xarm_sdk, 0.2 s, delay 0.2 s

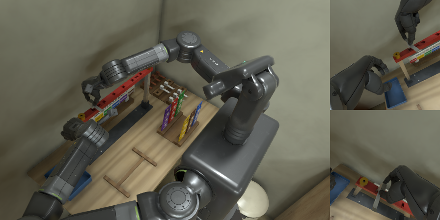R 542 17 344, -1 8 -100, 100 1 -1, 8, tips 15 31 124, 15 62 125, 6 45 63, -10 43 56, -22 42 51. L 459 148 322, 14 -17 -98, -99 -1 -14, 31, tips 15 -23 125, 24 -70 125, 6 -70 125, -10 -40 66, -22 -39 59. Base. Camera -45 472 1127, 32 -59 -74, -80 -59 11
right.set_servo_cartesian([542.4, 17.0, 344.1, -179.7, -4.9, 90.3])
right.set_gripper_position(68)
right.move_thumb(15.3, 30.7, 123.8)
right.move_index(15.3, 61.9, 125.3)
right.move_middle(6.5, 44.8, 63.0)
right.move_ring(-10.0, 42.9, 55.8)
right.move_little(-22.0, 41.9, 51.1)
left.set_servo_cartesian([459.5, 147.9, 322.4, -171.9, -9.9, -91.0])
left.set_gripper_position(275)
left.move_thumb(14.9, -23.5, 124.7)
left.move_index(23.6, -69.6, 125.4)
left.move_middle(5.8, -69.5, 125.2)
left.move_ring(-9.8, -39.9, 65.8)
left.move_little(-21.5, -38.9, 59.4)
base.move(0.0, 0.0, 0.0)

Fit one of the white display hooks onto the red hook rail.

right.set_servo_cartesian([541.2, 18.0, 339.5, -179.1, -5.0, 90.8])
right.set_gripper_position(0)
right.move_thumb(17.1, 49.9, 117.2)
right.move_index(18.3, 44.1, 118.0)
right.move_middle(6.4, 44.3, 63.3)
right.move_ring(-10.1, 43.1, 55.6)
right.move_little(-21.3, 41.1, 51.0)
left.set_servo_cartesian([459.4, 147.8, 322.5, -171.9, -9.7, -91.0])
left.move_thumb(15.0, -23.5, 124.7)
left.move_index(23.6, -69.7, 125.4)
left.move_middle(5.8, -69.6, 125.1)
left.move_ring(-9.9, -40.4, 65.9)
left.move_little(-21.3, -38.9, 59.5)
base.move(0.1, -0.1, 0.0)
